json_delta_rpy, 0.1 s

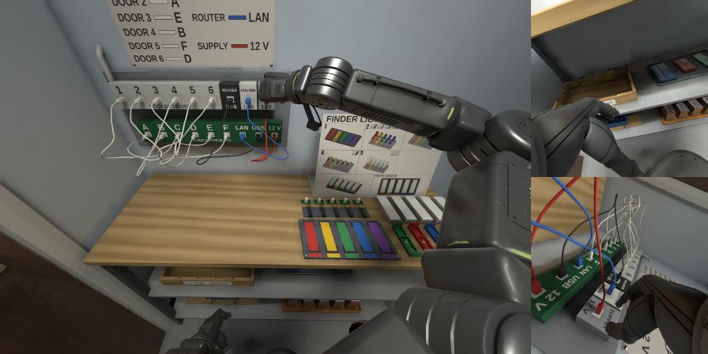R 600 -267 1178, 86 -40 -30, 42 91 0, 15, tips 12 20 104, 12 59 105, 6 36 59, -9 34 53, -18 33 47. L 265 16 661, -23 -32 -92, -97 13 20, 81, tips 13 10 103, 18 -89 104, 3 -90 105, -11 -90 102, -24 -88 86. Base. Head -24 40. Camera 129 -36 1327, 70 -31 -64, -41 -91 0

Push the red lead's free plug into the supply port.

{"right": {"position": {"x": -13.8, "y": -5.7, "z": 1.3}, "rotation": {"roll": 1.5, "pitch": 3.3, "yaw": 0.0}, "grip": 0.39, "thumb": {"thumb_x": 0.0, "thumb_y": -1.1, "thumb_z": 0.2}, "index": {"index_x": 0.0, "index_y": 1.0, "index_z": 0.0}, "middle": {"middle_x": 0.0, "middle_y": -1.0, "middle_z": -0.1}}}
